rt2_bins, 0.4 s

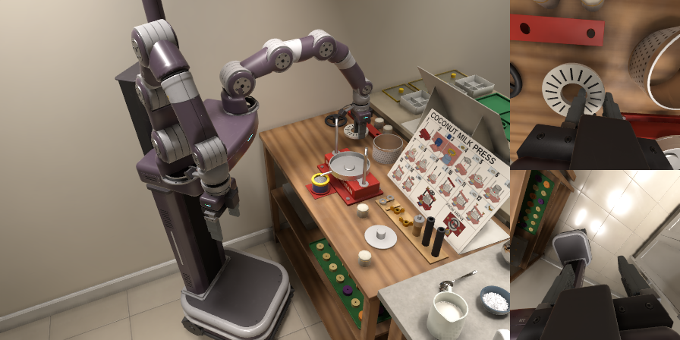R 282 -318 1084, 1 0 -100, -1 -100 0, 78. L 407 542 824, 0 1 -100, 62 -78 0, 32. Base. Camera 741 -895 1831, -40 67 -63, 89 44 -11

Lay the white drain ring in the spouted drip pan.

0 128 128 128 128 128 128 42 149 90 187 128 128 97 194 128 128 128
